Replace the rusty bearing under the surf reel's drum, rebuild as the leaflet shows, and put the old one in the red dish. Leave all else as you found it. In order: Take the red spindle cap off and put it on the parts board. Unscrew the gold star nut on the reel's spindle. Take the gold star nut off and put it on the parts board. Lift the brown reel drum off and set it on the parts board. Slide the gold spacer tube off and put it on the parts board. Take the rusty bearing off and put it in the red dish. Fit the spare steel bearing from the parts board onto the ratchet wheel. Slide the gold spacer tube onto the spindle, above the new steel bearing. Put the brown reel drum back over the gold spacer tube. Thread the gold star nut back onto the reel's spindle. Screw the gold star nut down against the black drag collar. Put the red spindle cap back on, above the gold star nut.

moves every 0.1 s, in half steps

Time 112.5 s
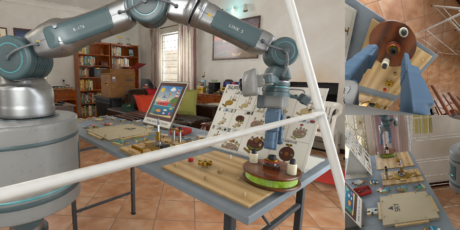C510 R566556412495600493444491418057e479459427

R498544499
R497554501
R497554501
R496544503
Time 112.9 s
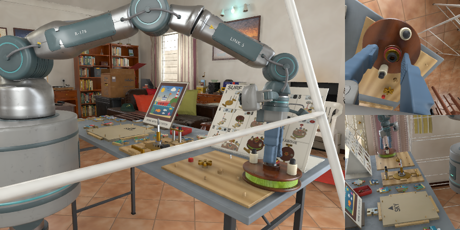C510 R566566412495600493444491418057e482465427

R496528503
R498516504
hold
hold
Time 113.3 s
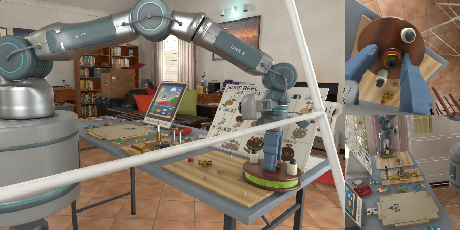C510 R566571413495600493444491418057e482468427

R497498501
R497498501500500500477
hold
hold
hold
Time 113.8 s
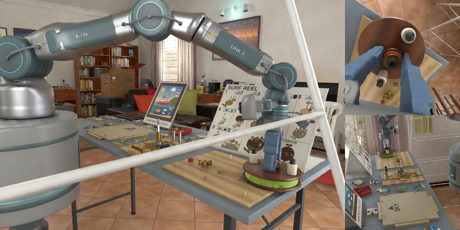C510 R566571413495600493444492418044e482468427

hold
hold
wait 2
R496486500
R495470501
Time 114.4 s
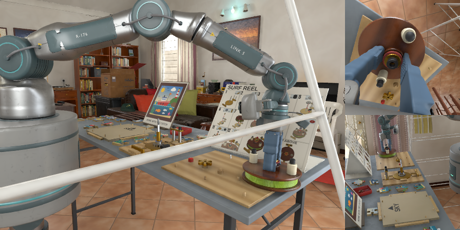C510 R566571413495600493444491418044e482468427

R495442504
R491422509
R476414521
R456424536
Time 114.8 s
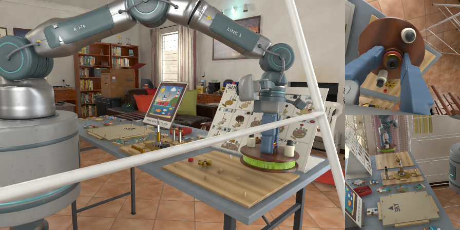C510 R563557416495600493444491418044e479458429

R436440556
R421458568
R413468577
R409470579
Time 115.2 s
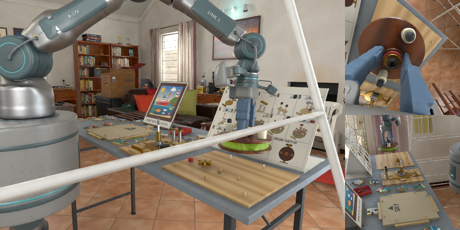C510 R548550430496600492444491418044e470438435

R409470579
R409472579
R409472579
R410472580
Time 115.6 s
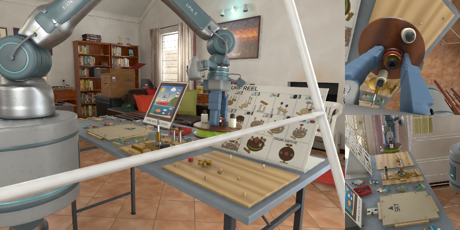C510 R530545446496600492444491418044e458424443

R409470580
R409472580
R409472580
R411472581
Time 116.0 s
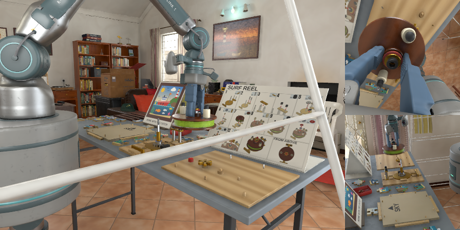C510 R512541462496600492444491418044e446414450

R411472580
R411472581
R413472577
R417474575
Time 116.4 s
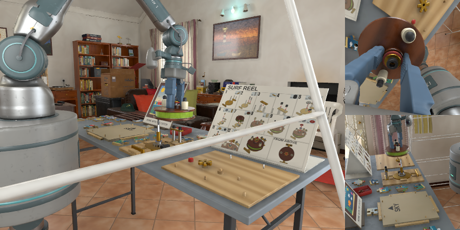C510 R494536478496600492444491418044e434407456

R426476566
R436480558
R450486545
R463494534
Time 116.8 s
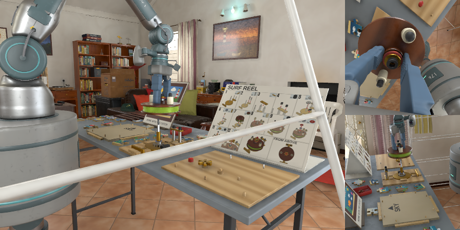C510 R482534489495600493444491418044e425404460

R480502521
R491508509
R496506503500500500500
hold
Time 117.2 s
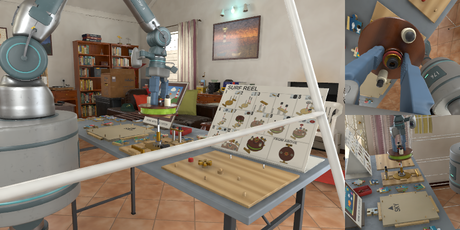C510 R480536491495600493444491418044e425404461

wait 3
R498496499
R499496497
hold
R499496497
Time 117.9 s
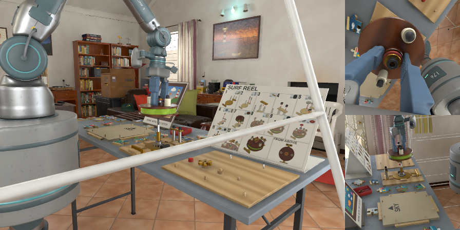C510 R481536491495600493444491418044e425404461

hold
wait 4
R498504499
R498514499
R498522499
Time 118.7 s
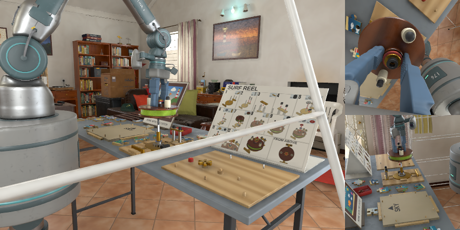C510 R481538491495600493444491418044e426405462

R498520499
R498522499
R498526499
R498534499
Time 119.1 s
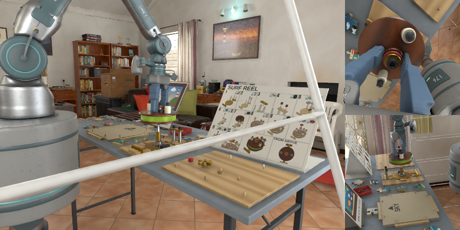C510 R481544491495600492444491418044e430407464

R498540499
R498544499
R498542499
R498542499
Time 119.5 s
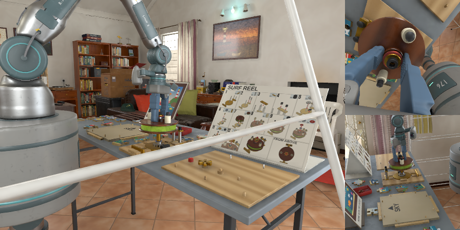C510 R481553491495600492444491418044e435412468

R496542498
R498538499
R498532499
R498522499
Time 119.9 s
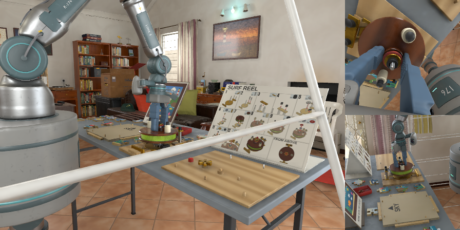C510 R481562491495600492444491418044e441417471

R498514499
hold
hold
R498496499
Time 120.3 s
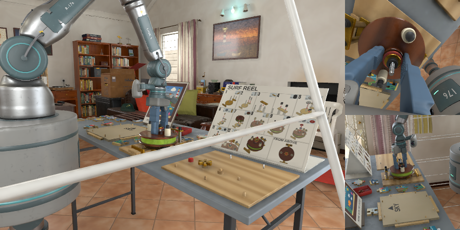C510 R481565491495600493444491418044e442418471

hold
hold
R498498499500500500513
hold
hold
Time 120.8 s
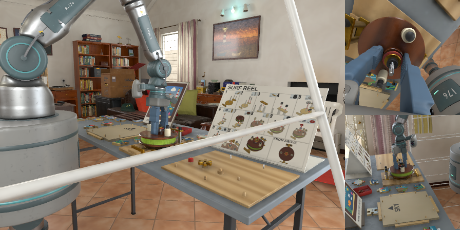C510 R481565491495600493444491418055e442418472

hold
R497496501
R496484498
R497468496
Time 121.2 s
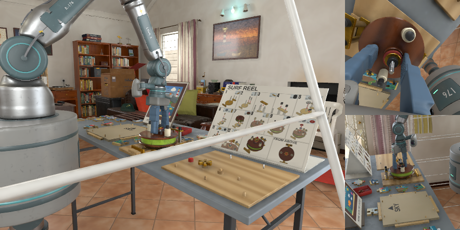C510 R481563491495600493444491418057e442418471

R497440496
R497418496
R500404496
R503408490
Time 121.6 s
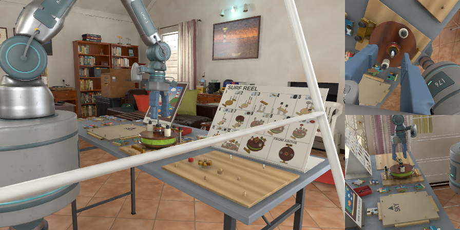C510 R481547490495600493444492418057e433410466

R515434476500502500500
R531464460503502499500
R549502438503504499500
R556526424503504499500
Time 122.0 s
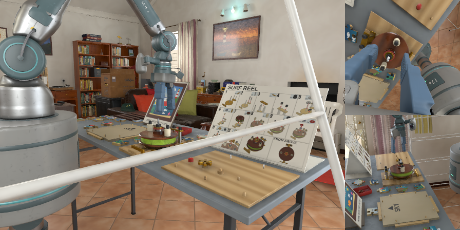C510 R488542480496600495442493419057e431406459

R561542416501504498500
R563542414502504497500
R563544414503504495500
R561544416
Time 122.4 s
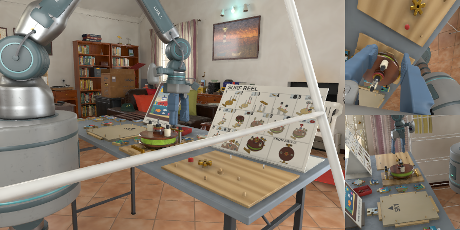C510 R501551463497600497440496420057e442412452

R563544417501504496500
R563544417501504496500
R560544417503504497500
R559542421501502496500
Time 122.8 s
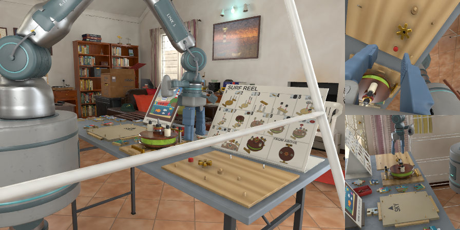C510 R514560446498600499438498421057e454420444

R549538433501502496500
R537534449501502496500
R521528470
R509522486
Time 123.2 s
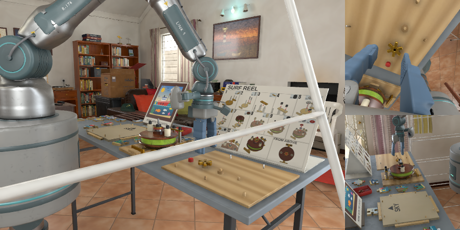C510 R521567437499600501437500422057e461428437

R500512497
hold
R497498500
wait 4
R497496503
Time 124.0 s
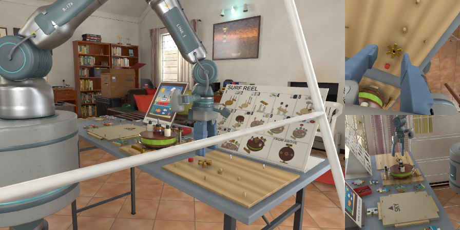C510 R521569436500600500437500422057e462429437

hold
hold
hold
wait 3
R497512500
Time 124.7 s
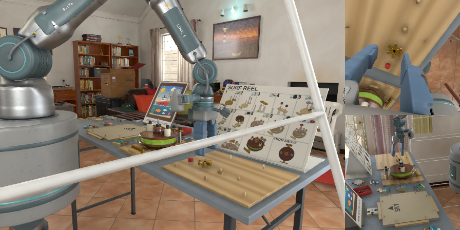C510 R521568437500600500437500422057e462429437

R497528500
R497544500
R501544502
R500536503
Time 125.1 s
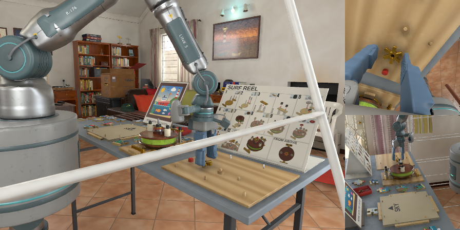C510 R521578437499600500437500422057e466434437

R501520504
R498506504
hold
hold
R498498501500500500460
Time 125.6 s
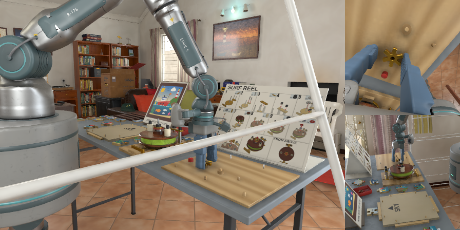C510 R521579437500600500437500422057e468436438

R498498501500500500460
R498498501500500500460
R498498501500500500490
R498498501500500500490
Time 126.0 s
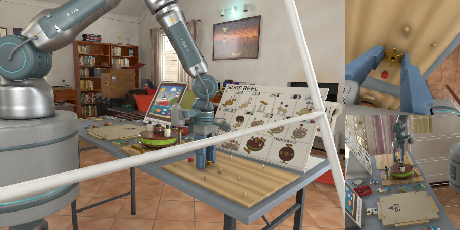C510 R521579437499600500437500422045e468436438

R498498501500500500490
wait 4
R498484501
R497466503
R494438508
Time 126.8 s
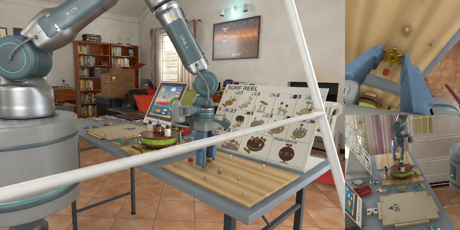C510 R521577437499600500437499422045e467434438

R486418515500498497500
R472414535500488500500
R457424555500476500500
R445440574500468500500
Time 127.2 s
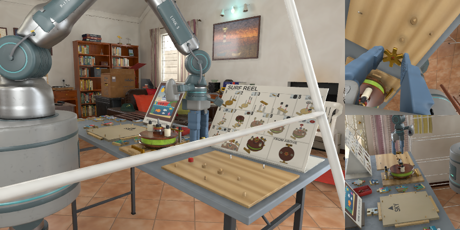C510 R515560446501600500446500416045e456423442

R440452581500468500500
R436458583501468502500
R436460584501468502500
R436458584501468502500
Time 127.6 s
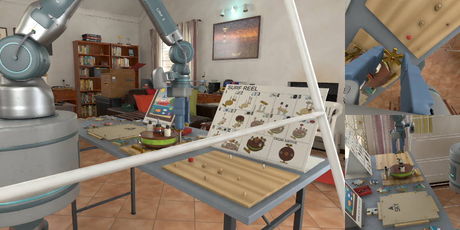C510 R503552463501600499467500406045e445414450

R437458584501468502500
R437458585501468502500
R437460582503468501500
R441466577502470501500
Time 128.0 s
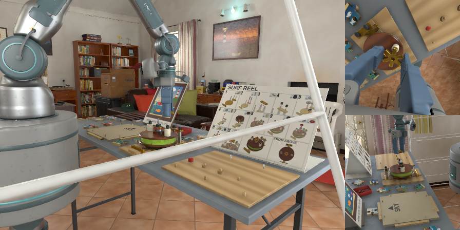C510 R491544480501600499489499401045e434408456

R450474567502474502500
R462494551500480502500
R473516536500486502500
R485526519
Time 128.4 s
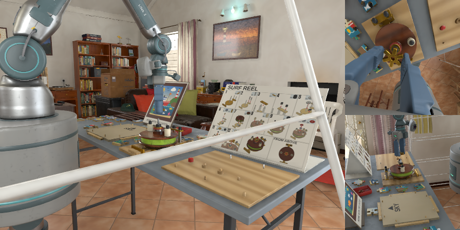C510 R484544490500600499502499400045e429406461

R492522506502498500500
R496510500
hold
R500498500
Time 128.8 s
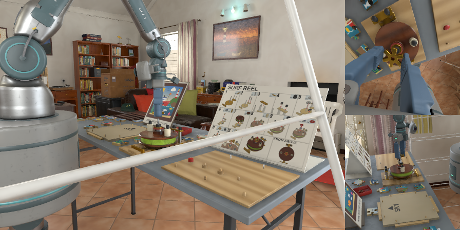C510 R484547490500600500502500400045e431408462

hold
hold
hold
hold
R498498498
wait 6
R498506498
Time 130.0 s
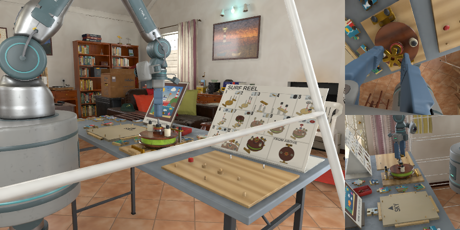C510 R484547490500600500502500400045e431408462

R498516498
R498522498
R498520500
R498520500
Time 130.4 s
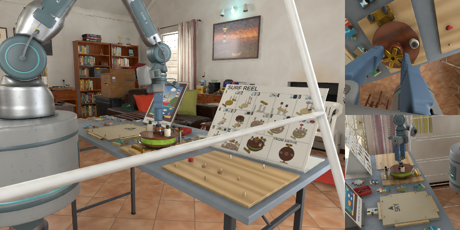C510 R484552490500600500502500400045e434410464

R498520498
R498518498
R498514500
R498508500
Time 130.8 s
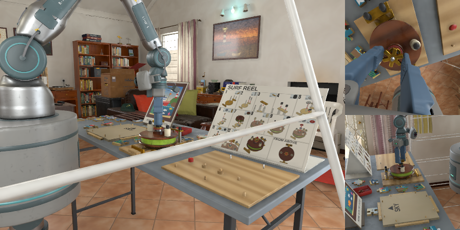C510 R484555490500600500502500400045e436412465

hold
hold
R496502500500520500500
R492502500500544500500
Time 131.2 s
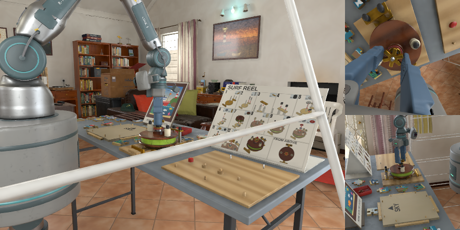C510 R483555490500600500493500400045e436412465

R486502505500578500500
R481502507500604500500
R481502512499620498500
R483502516499622498500
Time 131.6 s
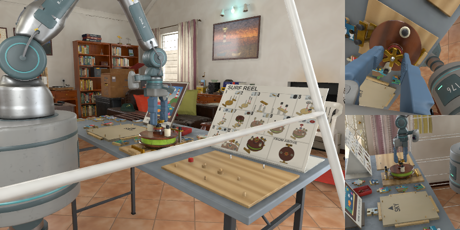C510 R480555492501600500429500430045e435411466

R487502519500622500500
R491502521502622501500
R496502522500622500500
R501502523500620500500
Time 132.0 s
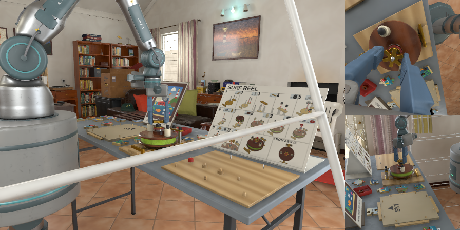C510 R478555496500600499400500508045e434411468

R506502522500620500500
R512502520502622500500
R516502517502622499500
R519502513502620499500
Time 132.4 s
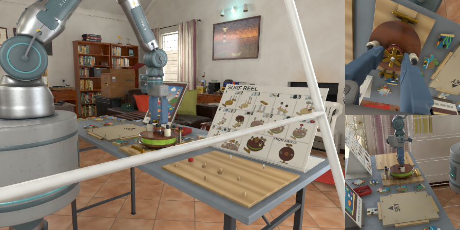C510 R480555500499600500432500573045e435412470

R522500509500620497500
R523500504499622497500
R523500499499622497500
R523500494498622498500
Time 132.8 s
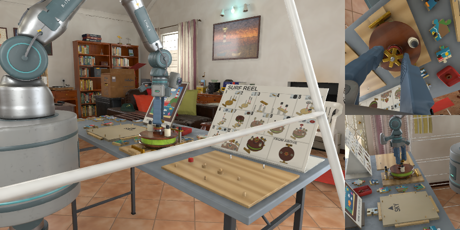C510 R485555501499600501521499598045e437414471

R521500490498620498500
R520500485497620499500
R517500481497622499500
R512500478497622500500
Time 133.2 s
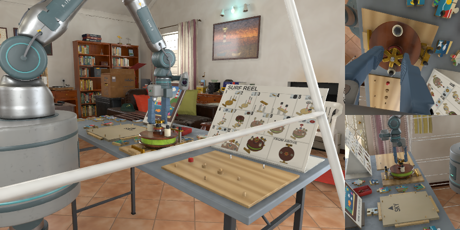C510 R488555499500600501581499558045e439415469

R507500476497620500500
R502500475496620500500
R497500475496622501500
R494500478496618502500
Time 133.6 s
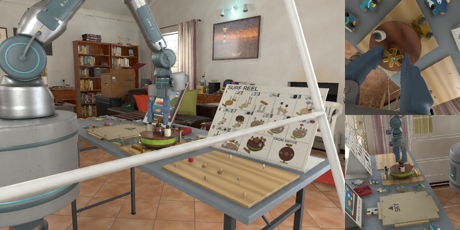C510 R489555494501600501594499467045e439414467

R492500483498594502500
R492500488499566503500
R494500494498536501500
hold
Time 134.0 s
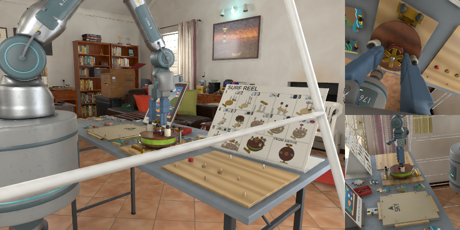C510 R488556492501600501575500433045e438413466

R499500498498504501500
hold
hold
R499500499499500501511
hold
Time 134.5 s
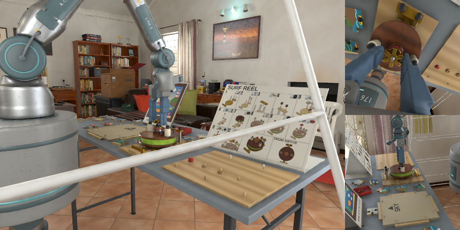C510 R488556492500600500574500432045e439413466

hold
hold
R499496499500498500500
R503494500500482500500
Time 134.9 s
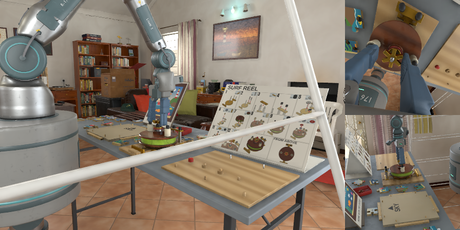C510 R488556492500600500574500433056e439414466

R510490502500458500500
R512490511500422500500
R509492521503394501500
R503494527502378499500
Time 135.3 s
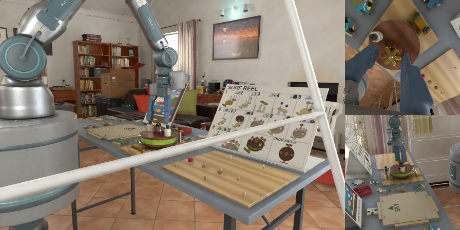C510 R490554494500600500597500476056e439414467

R497496529502374500500
R491496528502374500500
R485498525502376501500
R479498521503376499500
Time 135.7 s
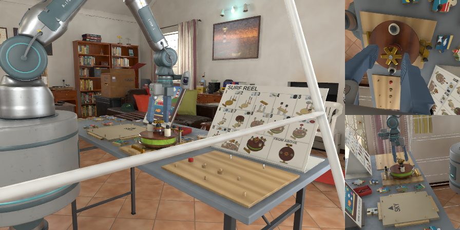C510 R489554499499600500580501560056e438415470

R474498517501374498500
R472496509502374499500
R471496504503374501500
R471498498502376502500
